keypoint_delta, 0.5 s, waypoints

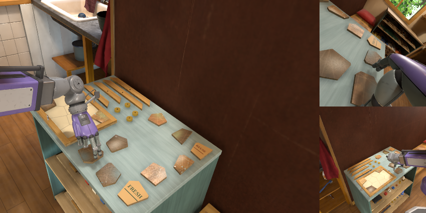R -188 672 650, 1 100 0, 57 -1 -82, 93, tips 15 -8 122, 24 101 120, 6 103 123, -9 31 78, -18 32 70. Base. Camera 719, 6 58 81, 100 -10 0

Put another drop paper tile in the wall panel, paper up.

R500532500t500501500i500500500m500499500r500500499l500500500
